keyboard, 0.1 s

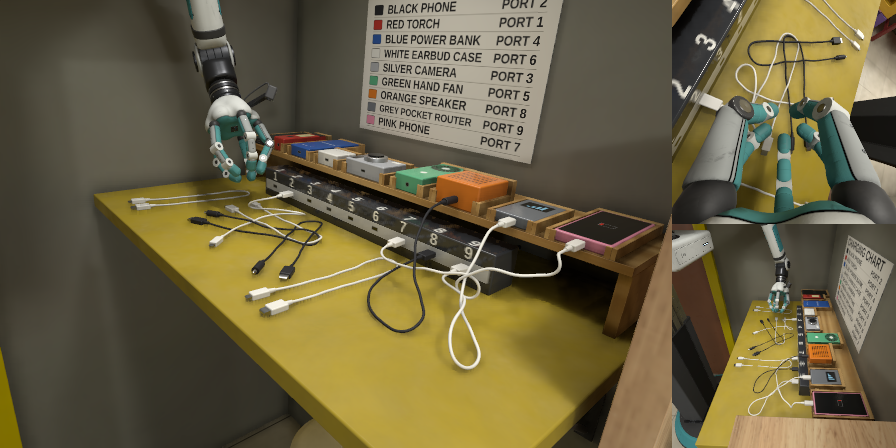R -159 210 865, 35 77 -53, -93 19 -32, 33, tips 0 -24 147, 23 -7 146, 15 20 146, -14 19 147, -23 -8 146. Base. Camera 300, 2 34 94, 100 -5 0

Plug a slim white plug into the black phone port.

> a1 s1 e4
